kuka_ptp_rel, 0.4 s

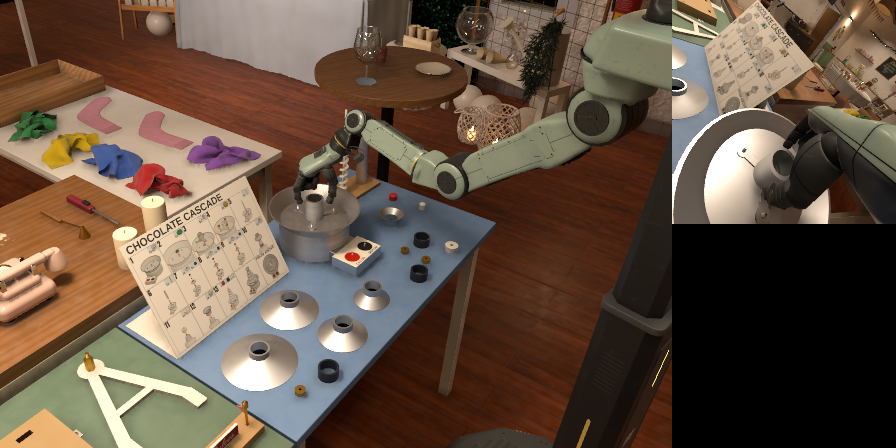R joints 0 42 57 30 -76 -53, 786 106 158, 0 1 -100, 63 78 1, 43, tips 20 13 148, 19 99 150, 8 52 86, -13 50 75. Torso joints 728. Base. Camera -352 1136 1113, 59 -58 -56, -69 -72 3

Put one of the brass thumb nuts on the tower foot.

PTP_REL {A1 -0.01, A2 0.05, A3 0.46, A4 -0.07, A5 -0.44, A6 0.26}
GRIP(43.8)
SET_middle({middle_x 0.0, middle_y 0.0, middle_z 1.1})
SET_ring({ring_x 0.0, ring_y -1.0, ring_z 2.1})
